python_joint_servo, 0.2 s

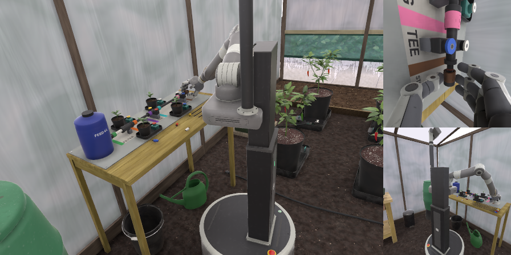R joints 87 69 39 89 75 12 -145, 571 -557 50, 77 -17 -62, 60 -15 79, 22, tips 0 -18 177, 30 32 178, 0 27 177, -30 32 178. Torso joints 858. Base. Camera -314 1226 794, 39 -79 -47, -91 -39 -11
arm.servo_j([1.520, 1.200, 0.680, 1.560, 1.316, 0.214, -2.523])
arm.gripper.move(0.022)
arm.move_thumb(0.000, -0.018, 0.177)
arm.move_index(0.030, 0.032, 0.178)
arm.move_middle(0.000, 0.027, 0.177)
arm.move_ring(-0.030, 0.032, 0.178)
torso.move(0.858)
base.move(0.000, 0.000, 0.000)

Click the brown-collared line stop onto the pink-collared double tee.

arm.servo_j([1.541, 1.213, 0.715, 1.576, 1.344, 0.183, -2.559])
arm.gripper.move(0.007)
arm.move_thumb(0.000, -0.006, 0.173)
arm.move_index(0.030, 0.033, 0.179)
arm.move_middle(0.000, 0.010, 0.171)
